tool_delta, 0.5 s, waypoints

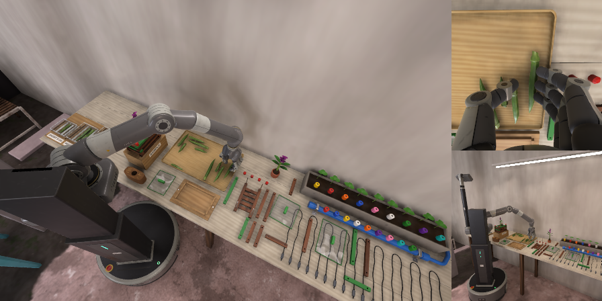R 96 1096 689, 0 100 0, 87 0 -49, 32, tips 0 -29 176, 30 27 178, 0 26 178, -30 26 178. Base. Camera 1139, 5 81 58, 100 -6 0

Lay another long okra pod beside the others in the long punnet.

R501481500500500500501t500500500i500500499m500500500r500500500 B500500500
